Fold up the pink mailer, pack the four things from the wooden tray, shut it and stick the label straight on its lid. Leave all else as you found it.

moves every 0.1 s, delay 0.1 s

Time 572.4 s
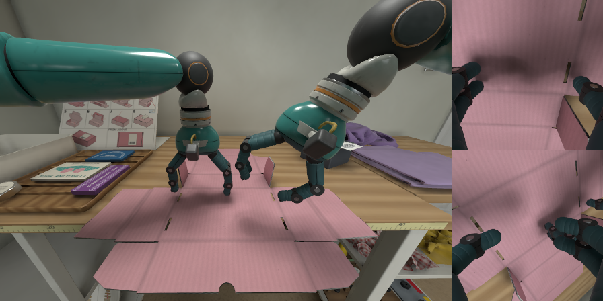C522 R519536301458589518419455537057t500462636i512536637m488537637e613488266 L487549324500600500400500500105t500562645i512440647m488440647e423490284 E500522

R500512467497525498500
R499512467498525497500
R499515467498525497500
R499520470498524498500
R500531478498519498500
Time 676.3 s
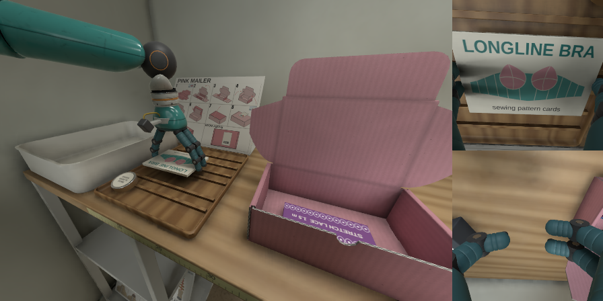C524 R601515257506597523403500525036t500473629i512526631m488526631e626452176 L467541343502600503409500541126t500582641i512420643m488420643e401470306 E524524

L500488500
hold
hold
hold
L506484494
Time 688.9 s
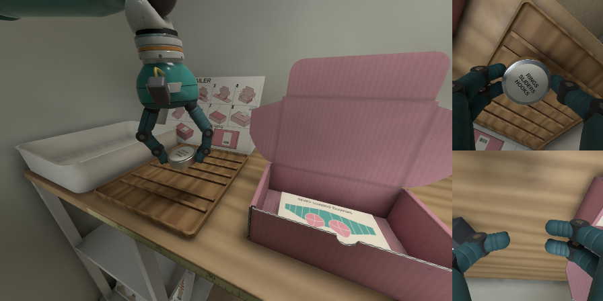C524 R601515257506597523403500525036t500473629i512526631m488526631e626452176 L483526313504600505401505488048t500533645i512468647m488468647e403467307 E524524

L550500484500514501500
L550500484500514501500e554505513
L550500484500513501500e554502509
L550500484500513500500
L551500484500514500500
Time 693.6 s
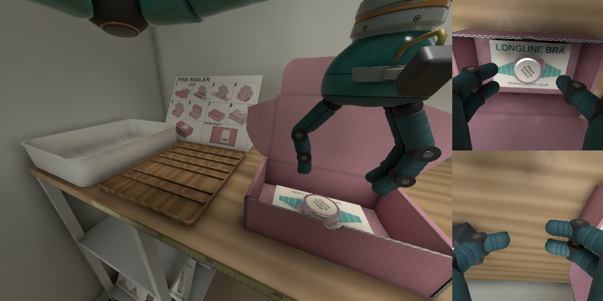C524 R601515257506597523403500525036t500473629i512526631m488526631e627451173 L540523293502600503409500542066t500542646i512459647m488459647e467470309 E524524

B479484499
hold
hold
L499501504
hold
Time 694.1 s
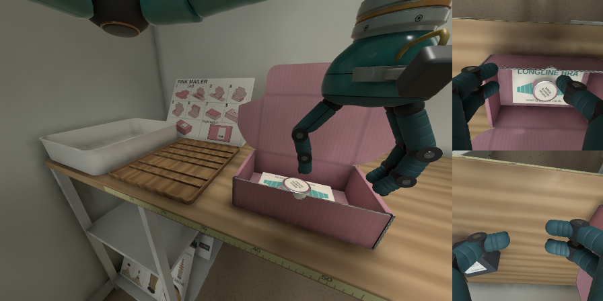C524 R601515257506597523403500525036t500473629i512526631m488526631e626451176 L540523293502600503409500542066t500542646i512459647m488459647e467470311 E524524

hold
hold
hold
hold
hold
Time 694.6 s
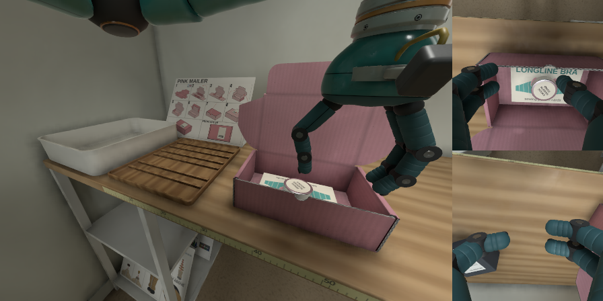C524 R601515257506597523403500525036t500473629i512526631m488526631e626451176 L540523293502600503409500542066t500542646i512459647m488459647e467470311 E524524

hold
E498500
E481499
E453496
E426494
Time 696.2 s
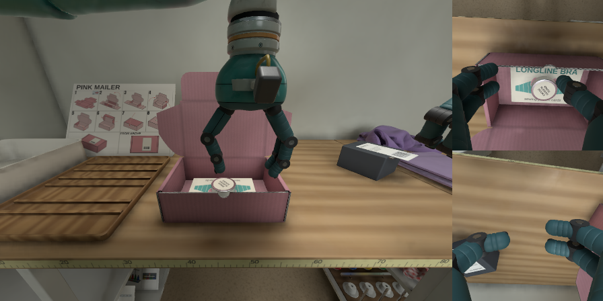C522 R579516296496597524402500482036t500473629i512526631m488526631e636452231 L509524303501600504400500503066t500542646i512459647m488459647e435471290 E500522

R478492520499477501500 L468485516502525496500t500490498i500508499m500508499
R478491521500477501500 L468486515502526496500t500497500i500503500m500503500
R479491520500477501500 L469485515503526496500t500495500i500505500m500505500
R480492519500477501500 L470484515503525496500t500496500i500505500m500505500
R480492519500477501500 L469485516502525496500t500493499i500505499m500505499
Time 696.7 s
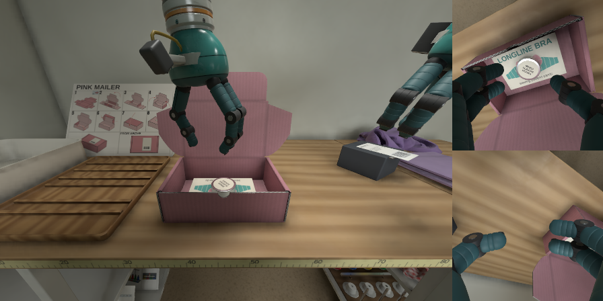C522 R567511308483597517421497439043t500469629i512530631m488530631e631459247 L490514312512599506415507553049t500533645i512467647m488467647e414468285 E500522

R479492520500477501500 L469486516502526497500t500481495i500515497m500515497
R479492521500477501500 L469485516503526497500t500497500i500503500m500503500
R479492520500477501500 L469485516503525496500t500505502i500498501m500498501
R479492519500477501500 L469486515502525496500
R479492519500478500500 L469486515502526496500
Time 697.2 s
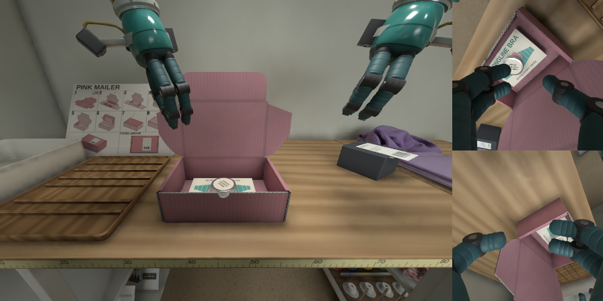C522 R555506318475597507455495411043t500469629i512530631m488530631e620464262 L474506321521598502450509586041t500529645i512471646m488472646e401466279 E500522

R479492521500478500500e473499526 L469485516503526496500t500502500
R479492524500478501500 L470485518503525497500
R479494530500480501500 L473487525503524497500
R481498536500483500500 L479491533502522497500
R485500541501490500500 L491496542501514498500
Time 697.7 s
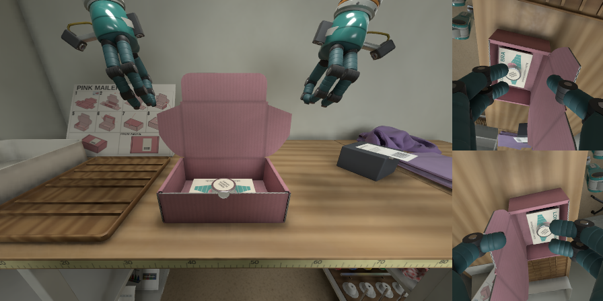C522 R544503333473596495492493401043t500469629i512530631m488530631e602464277 L459499333527596495493507600043t500531645i512470646m488471646e400465279 E500522

R490502541501496500500 L502500544501506500500
R496502525 L505502528
R499500508
hold
R500500500 L500500500
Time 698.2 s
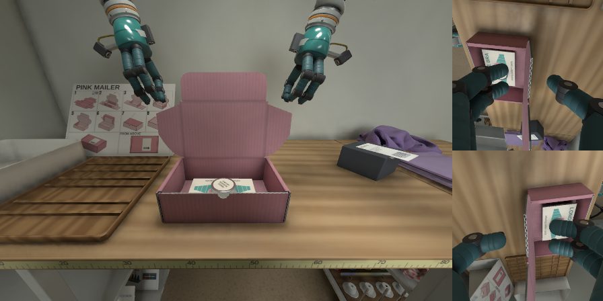C522 R541504344473596495496493400043t500469629i512530631m488530631e591463283 L460499345527596494499507600044t500531645i512470646m488471646e412463284 E500522

hold
hold
hold
hold
R496509499500501500500t500507500i500495500m500495500 L503509501t500495500i500505500m500505500
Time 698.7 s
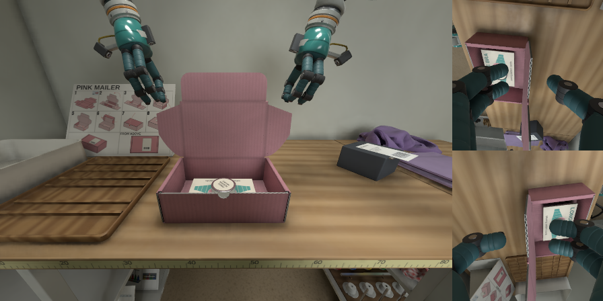C522 R542504344473596495495494400043t500469629i512530631m488530631e591464283 L460500345527596494499506600044t500531645i512470646m488471646e412463284 E500522

R493519498499501500500 L506519503e503506502
R493524498t500506500i500495500m500495500 L507524503499500500500t500495500i500505500e502509502
R494520499i500495500m500495500 L507520500t500495500i500505500m500505500e501510501
R495517498i500495500m500495500 L506517498t500495500i500505500e500510500
R496510499t500501500 L503511499t500499500i500501500m500500501e499505499
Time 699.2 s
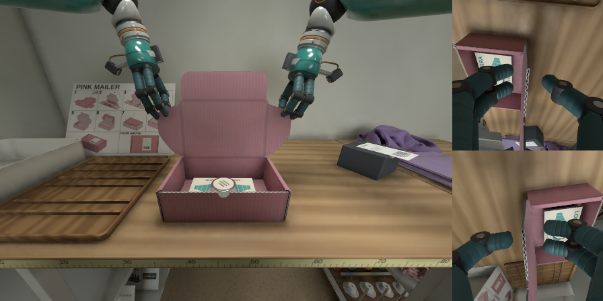C522 R539513343473596494494493400030t500476629i512523631m488523631e591468283 L463509346527596493499507600030t500524645i512477646m488477646e412466285 E500522

R498507499t500502500 L501508500t500493498i500505499m500505499
Rt500501499i500497499m500497499 Lt500498500i500501500m500502500
R500500500t500502500i500499500m500499500 Lt500494499i500504499m500505499
Rt500502499i500497499m500497499 Lt500502501i500500501m500500501
Rt500503500i500496500m500496500 Lt500498501i500503501m500503501
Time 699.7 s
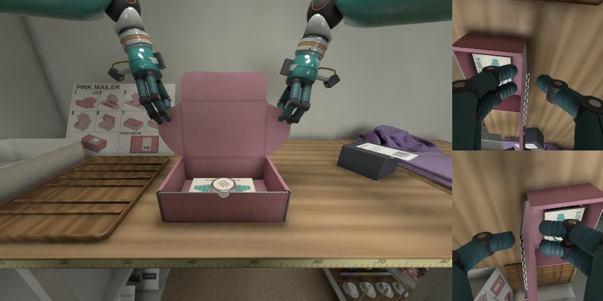C522 R538515343473596495494493400023t500479629i512519630m488519630e591470283 L463511346527596494499507600020t500518645i512481646m488481646e412468285 E500522

Rt500504500i500496500m500495500 Lt500497501i500504501m500504501
Rt500504501i500496501m500496501 Lt500495500i500505500m500506500
Rt500504500i500496500m500495500 Lt500495500i500506500m500507500
Rt500503500i500495500m500495500 Lt500495500i500506500m500507500
Rt500504500i500495500m500495500 Lt500495500i500506500m500506500
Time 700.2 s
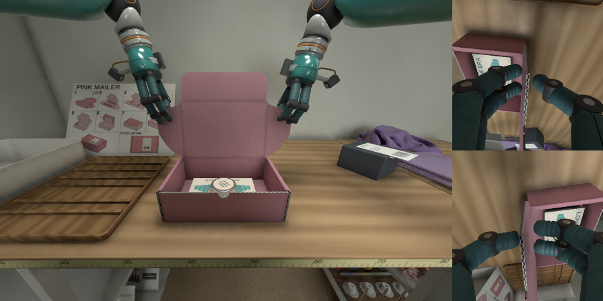C522 R538515343473596495494493400012t500484629i512513630m488513631e591470283 L463511346527596494499507600010t500514646i512487647m488487647e412468285 E500522

Rt500504500i500495500m500495500 Lt500495500i500506499m500507499
Rt500504500i500495500m500495500 Lt500495500i500506500m500506499
Rt500504500i500495500m500495500 Lt500499500i500501500m500502499
Rt500500499i500499499m500499499 L500500500t500490495i500507497m500509496
Rt500505496i500497497m500496497 Lt500480489i500515492m500517492
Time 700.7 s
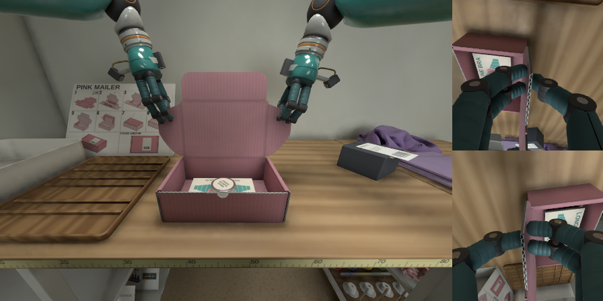C522 R538515343473596495494493400001t500488629i512507630m488506631e591470283 L463511346527596493499507600000t500509645i512493647m488492647e412468285 E500522

Rt500511492i500493494m500492494 Lt500474484i500520489m500522488
Rt500514490i500490493m500489492
R500500500500501500500i500490494m500489493 Li500520490
R500500499500503500500t500513492i500489494m500488493 L500500499500498500500m500521489
R500499497501507499500 L500500496501493501500
R500499495501511498500e511496495 L500499493501487501500
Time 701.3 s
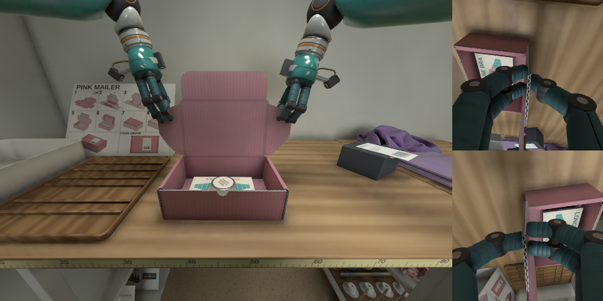C522 R538515343473596495491493401000t500491628i512506629m488506630e592470282 L463511346527596494496507600000t500507645i512494646m488493647e411468284 E500522

R499499492501518498500i500489494 L501498490501481502500
R497499489501524498500 L502499488501475503500
R496499488502527498500 L504499487502471503500
R495500488502529498500 L506499486502469502500
R494500488502530499500 L507500485501468501500
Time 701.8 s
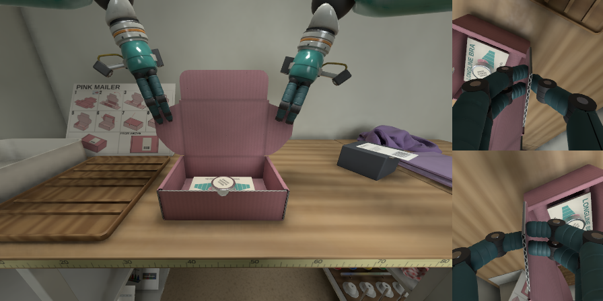C522 R537515338478597508453497412000t500491628i512505630m488506630e599468279 L464511340522597508455502589000t500508645i512494646m488493647e402468280 E500522

R493500489502531500500 L509500486501467500500
R492501490501531501500e502495499 L510500488502467500500
R491501490501531501500 L510500489502467500500
R490501491502530501500 L511500491502468499500e504495502
R490501492502530502500 L511501492502468498500
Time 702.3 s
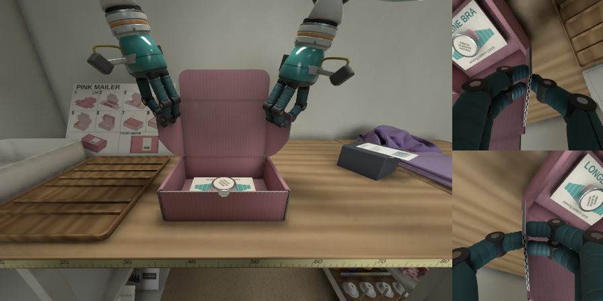C522 R533515333488597522412500452000t500490628i512505630m488505630e600467278 L468511334512597523412500547000t500508645i512494646m488493647e401467279 E500522

R490501494502530502500 L512501493502468498500
R490502495502528502500 L511502494502470498500
R491501497503525503500 L510501496502474497500
R493501498502520503500 L508501498502478497500
R495501499501514502500 L506501499502484498500
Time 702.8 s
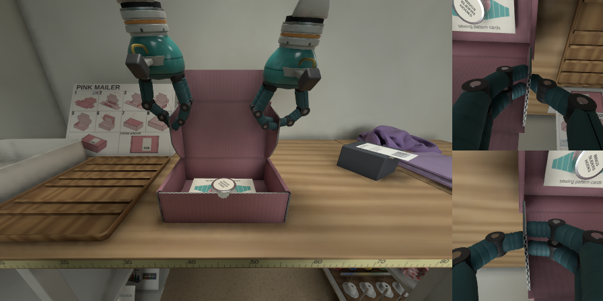C522 R529516331497595530400498497000t500490628i512505630m488505630e596467280 L473512331502595530400503499000t500508645i512494646m488493647e405467282 E500522

R497501500501509501500 L503500500501491499500
L501500500500496500500
hold
hold
R499502496504500502500 L500502495504501498500
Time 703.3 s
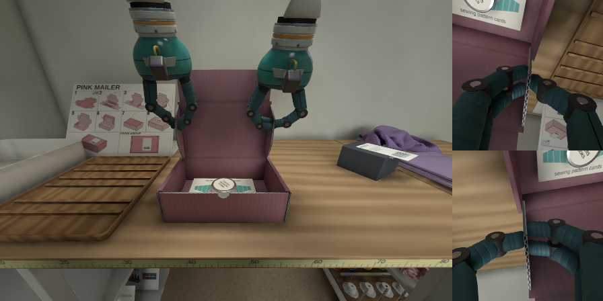C522 R527516330500595532401496511000t500491628i512505630m488505630e594468281 L475512331499595532402504483000t500507645i512494646m488493647e408468283 E500522

R499504491508500504500 L500504490508502496500
R499507487512498507500 L499507486513503494500
R500509486516496508500 L499510484517504492500
R500512483519495509500i500489493m500487491 L499514482520505490500
R499515482521494510500 L499516482521506490500
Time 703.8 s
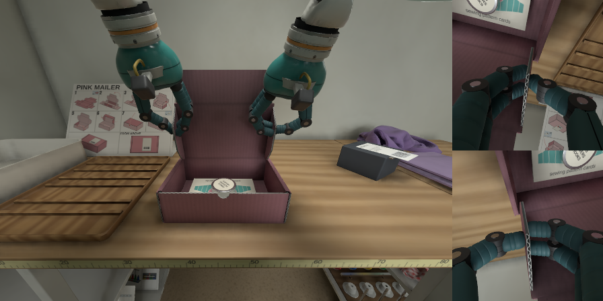C522 R527519326490585551401485506000t500490628i512506630m488506630e606474275 L475515325510585552402518491000t500507644i512494646m488493647e395475275 E500522

R499517483521492511500 L498519482522507490500
R499518484521491510500 L498520484522508490500
R499520485522491509500 L499522486522509491500
R499520487522490509500 L499522488522509492500t500477486i500521488m500522488
R499521489521490508500i500487490e518534465 L499522490522509493500
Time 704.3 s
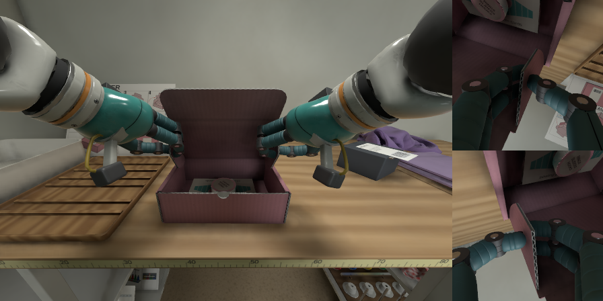C522 R526527318469556577406471483000t500490628i512507631m488507631e618491259 L474525317533554578407534515000t500506644i512493647m488493647e380492257 E500522

R499520490520490507500 L499522492521509494500
R499519492517491505500 L499520494518509495500e491526467
R499516494513492504500 L499517496514508497500
R498510496507494502500 L500511498508505499500t500478488i500523487m500523488
R498505498502497501500
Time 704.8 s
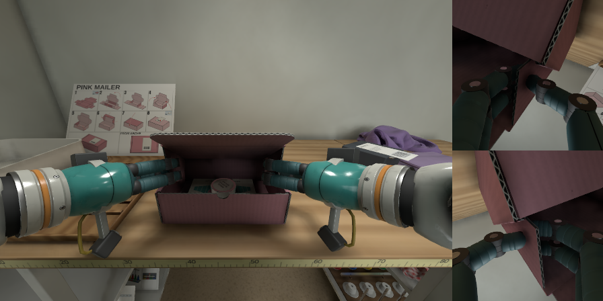C522 R526534315455528585412472462001t500489628i512507632m488508632e623503246 L474533313548525584414533539000t500506643i512492647m488492647e376503243 E500522

Rt500513493i500485488m500484489
hold
Rt500510495i500488491m500488492 Lt500484491i500518490m500518491
R499501499t500504499i500496498m500495498 L501500501t500494497i500506497m500506497
R499500499t500499500i500501500m500501500 L501499501t500501500i500499500m500499500
R499499500t500498500i500502500m500502500 L500498501t500502500i500498500m500498500
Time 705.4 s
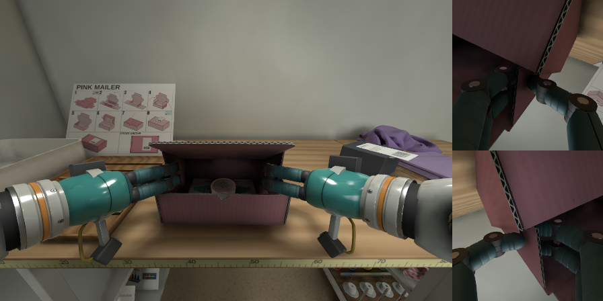C522 R526535315453526584413473460002t500489628i512508633m488508632e623504245 L474533313549523584415533541000t500507644i512491648m488492647e376504241 E500522

R499498500t500497499i500504499m500503499 L500498501t500503500i500497500m500497500
R500498500t500496500i500505500m500504500 L500498501t500504500i500496499m500496499
R501497500t500487502i500514499m500513499 L500498500t500514501i500488499m500488499
R502495495501496500500t500478503i500520499m500520500 L498495495500503500500t500525501i500481499m500481500
R504493489501492500500t500484501m500517499 L495492489500508500500t500528501i500476500m500476500
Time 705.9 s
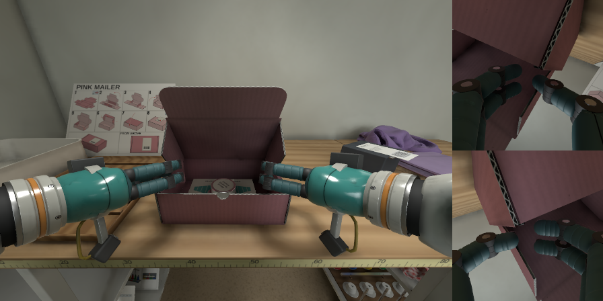C522 R526533314450526583414472457029t500474630i512521632m488520631e624502244 L474532312551523583416533542026t500522645i512479647m488480647e375502241 E500522

R509490482500487500500t500493500 L491490482500513500500t500527501i500474500m500474500
R513489478498486500500i500503499 L487489479498514500500t500523500i500475499m500475499
R513488485493494500500i500501499 L483490485489505503500t500514500
R511488496487505499500t500501500 L479492495480494506500m500491500
R510490502485510499500 L479494501478489507500e497454512
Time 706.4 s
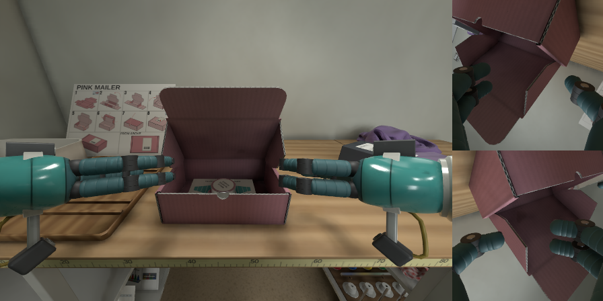C522 R531527306441533574419467451046t500467630i512530631m488531631e633486240 L466527304558537573419537546088t500554646i512448646m488448646e366481238 E500522

R508494502489508499500 L485497501484491506500i500499500e498489499
R505496501493505499500 L491498500489494504500e498520488
R503496500494504499500 L492498499491495503500e500531485
R504496501494504499500 L492498500492495503500e501526490
R504497501495504499500 L493498500492496503500e502517497
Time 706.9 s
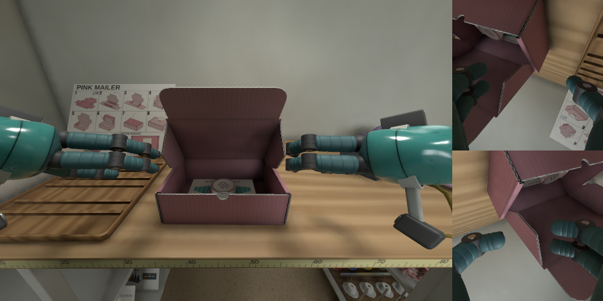C522 R534525306449545574415462464046t500468630i512531631m488531631e632479243 L460526304546556569412538528090t500554646i512447646m488447647e365484234 E500522

R503498501495504500500 L493499500492496502500e502505502
R502496501495503500500e500507498 L493498501492495502500
R503494502495504500500e501525490 L493497501492495503500
R505496501493505500500e499540485 L492499501490494503500
R507493502491507499500e495541489 L489497504487490503500
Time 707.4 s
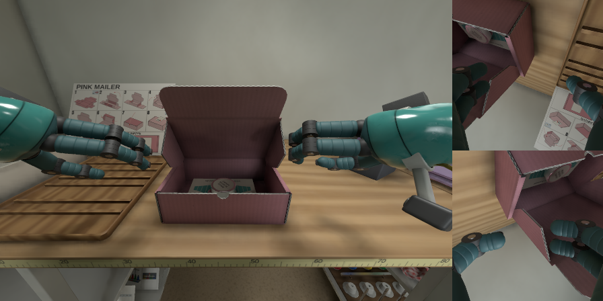C522 R536523307456554572412459476046t500468630i512531631m488531631e632486240 L456525304536570562408537512090t500554646i512447646m488447647e366484237 E500522

R509492502489508499500e493524499 L488496506484487503500
R508493502488508499500e495503509 L488497506483487503500
R509490503485511499500 L488497509481482503500
R512486504480514500500 L487497516478474502500
R512483504477515502500 L490498522479468499500
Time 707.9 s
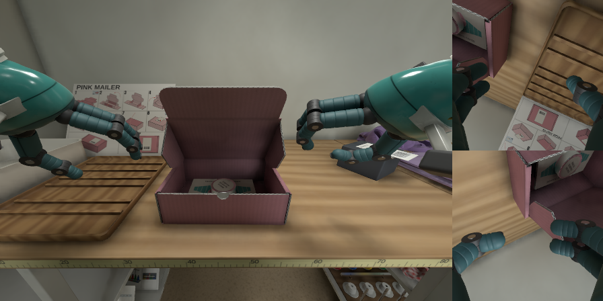C522 R541519307467570564410457501046t500468630i512531631m488531631e630489243 L449523308518587546408531476090t500554646i512447646m488447647e371482247 E500522

R510480505477515504500 L494498526482464498500
R505478504478515509500 L498499529484462497500
R501476504479514514500 L500500530487461496500
R497476505482512518500 L501501531488461496500
R493475505485511521500 L502501531489461496500e530498526
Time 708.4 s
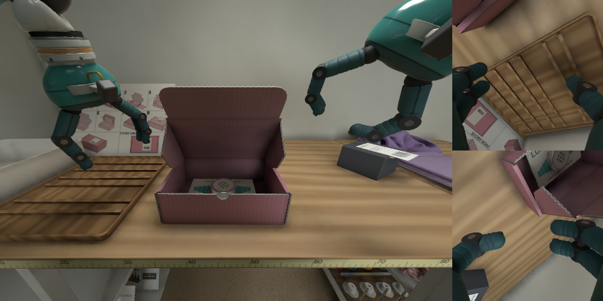C522 R544506309465586538426450545046t500468630i512531631m488531631e626480253 L447523324500598518456516412090t500554646i512447646m488447647e389485269 E500522

R490475505487510523500 L505501530489461496500e529489525
R489475505489510524500 L507501528490461496500e529490523
R489477504489511524500 L511502527490460495500e532496521
R488476504489511524500 L515502525491460495500
R487476505489510524500 L520502523491461495500
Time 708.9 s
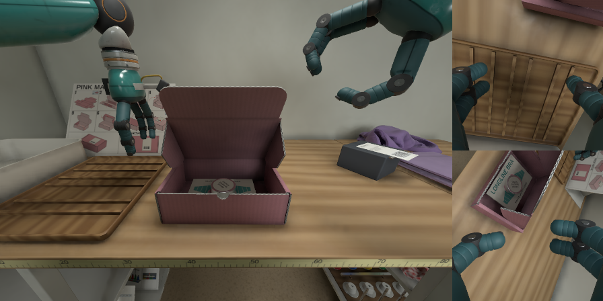C522 R538494311439573531460438567046t500468630i512531631m488531631e627483252 L451524337502600499522499402090t500554646i512447646m488447647e403482279 E500522

R486477504489510524500 L524504520492461495500
R489483503492507518500 L520503514495470496500
R495492501497503509500 L509501506498487498500
R498498500
R499500499500500500500 L499500500501500500500
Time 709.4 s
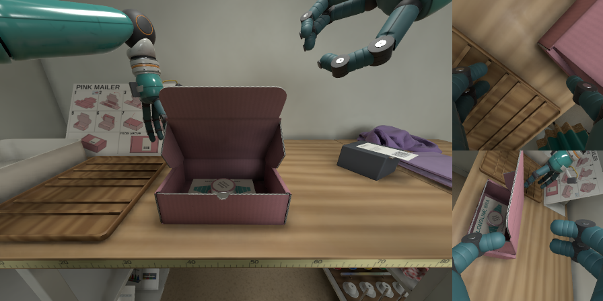C522 R533485312423556531488439579046t500468630i512531631m488531631e626488251 L460525344511599491564486425090t500554646i512447646m488447647e418481285 E500522

R500501500
L500500500500500500500
L500500500
R496499500499501502500 L504500501499496499500
R479493502496504509500 L517503507497482497500
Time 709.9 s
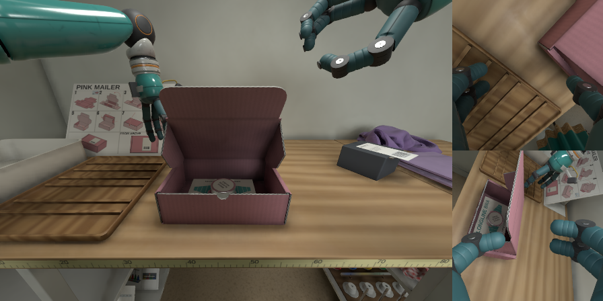C522 R532485312423556531488440579046t500468630i512531631m488531631e626488251 L460525344511599491565486425090t500554646i512447646m488447647e417482285 E500522

R462489505494506513500 L532505511494468495500
R451494506496504510500 L544508510494464494500
R446502505 L549510506495466493500
R444505503500500501500 L550511502497471493500
R449505503 L545510499499476495500
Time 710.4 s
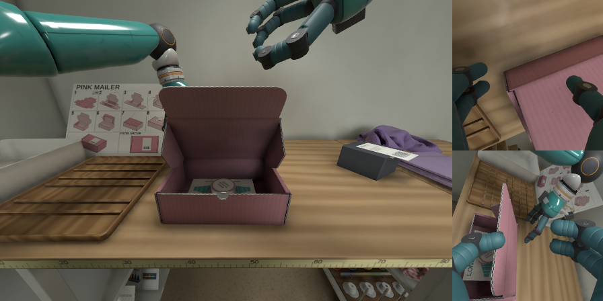C522 R509483315418546533501444583046t500468630i512531631m488531631e615492262 L481529348526596492592473473090t500554646i512447646m488447647e430484287 E500522

R470503502 L528506499500486497500
hold
L501499500
hold
R499500500
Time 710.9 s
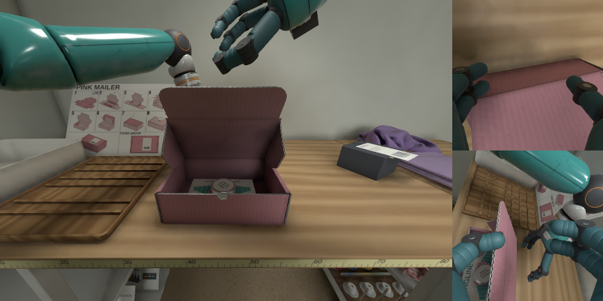C522 R499484316418546533502444583046t500468630i512531631m488531631e605493270 L491531348531595497594469489090t500554646i512447646m488447647e434488287 E500522

hold
R500500500 L499500500
L499501500
hold
L499500501
hold
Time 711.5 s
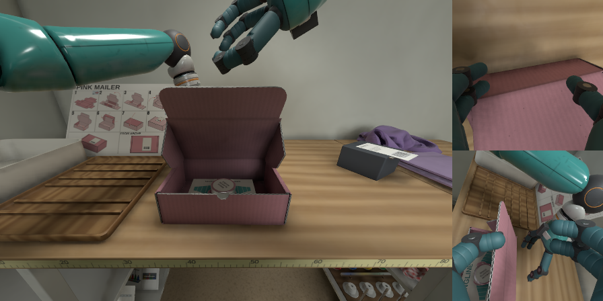C522 R498484316418546533502444583046t500468630i512531631m488531631e605493270 L491531348531595497594469489090t500554646i512447646m488447647e434488287 E500522

L500500500
R500502500 L500507499e499500500
R500506500501500500500 L500517499e499504499
R500508501502500500500 L499523499e500509498
R500509501502500500500 L500525498e501513497
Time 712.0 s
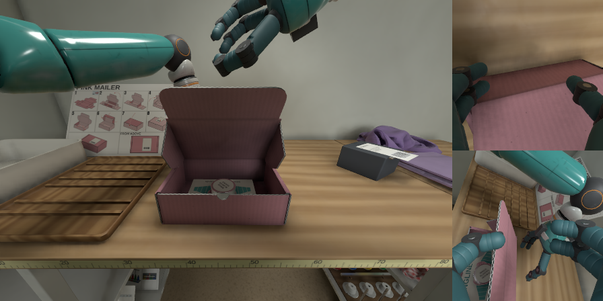C522 R499485316418546533502443582046t500468630i512531631m488531631e606494269 L490534348531595497594469489090t500554646i512447646m488447647e434489286 E500522

R500508502 L500519498500500500500e499511497
R500507503 L500512496
R500506504 L500505495
R500505504 L500501496
R501508495505500500500 L499501496
